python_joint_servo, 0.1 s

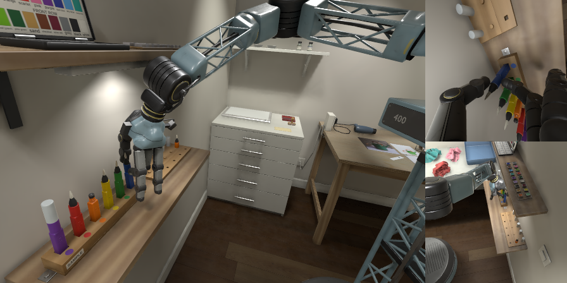R joints 47 77 66 99 70 -56 103, 862 -93 115, 44 -13 -89, -65 64 -41, 23, tips 0 -25 176, 30 112 168, 0 22 178, -30 115 164. Torso joints 695. Base. Camera 643 451 443, -3 -91 -41, -100 0 7
arm.servo_j([0.826, 1.348, 1.159, 1.727, 1.230, -0.980, 1.803])
arm.gripper.move(0.023)
arm.move_thumb(0.000, -0.025, 0.176)
arm.move_index(0.030, 0.112, 0.168)
arm.move_middle(0.000, 0.022, 0.178)
arm.move_ring(-0.030, 0.115, 0.164)
torso.move(0.695)
base.move(0.000, 0.000, 0.000)

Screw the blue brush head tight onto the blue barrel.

arm.servo_j([0.808, 1.306, 1.116, 1.727, 1.261, -0.935, 1.418])
arm.gripper.move(0.027)
arm.move_thumb(0.000, -0.027, 0.176)
arm.move_index(0.030, 0.115, 0.165)
arm.move_middle(0.000, 0.023, 0.178)
arm.move_ring(-0.030, 0.117, 0.163)
torso.move(0.693)
